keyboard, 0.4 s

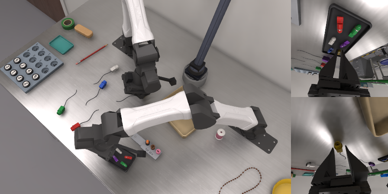R -29 923 560, -35 93 -7, 19 0 -98, 34. L -144 919 310, -35 93 14, -35 1 -94, 12. Camera 1739, -1 86 51, 100 1 0

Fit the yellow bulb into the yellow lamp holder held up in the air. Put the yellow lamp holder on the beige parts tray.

R> x14 L> x7
